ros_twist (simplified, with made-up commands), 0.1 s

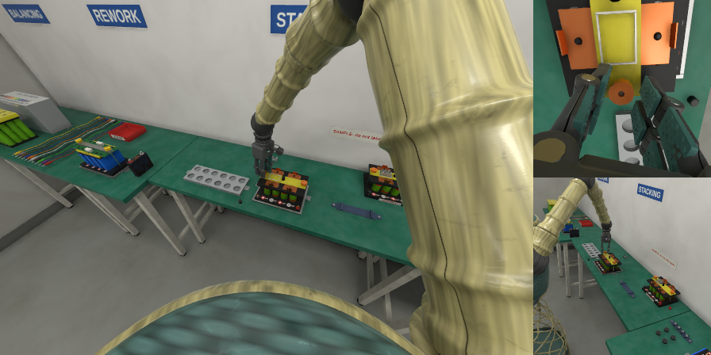R 713 125 108, 0 0 -100, -86 50 0, 34. Camera 131 14 643, 70 12 -70, 17 -99 0

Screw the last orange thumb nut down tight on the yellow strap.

twist: {linear: {x: 0.003, y: 0.001, z: 0.008}, angular: {x: 0.02, y: 0.01, z: 0.29}}
gripper: {position: 0.034}
